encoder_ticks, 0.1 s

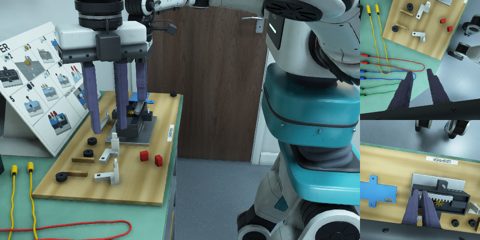R joints 94 24 -93 90 -86 89 -117, 481 -84 102, 0 0 -100, -5 100 0, 9. L joints 132 53 -124 100 -66 88 -17, 451 301 210, 0 0 -100, -84 -54 0, 34. Torso joints 372. Base. Camera 278 780 469, 9 -89 -45, -99 -11 3
3118,2320,991,3073,1065,3061,718,9,3549,2647,642,3186,1294,3046,1849,34,372,0,0,2048

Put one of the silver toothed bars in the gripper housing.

3113,2320,988,3073,1060,3056,719,0,3549,2647,642,3186,1294,3046,1849,34,372,0,0,2048
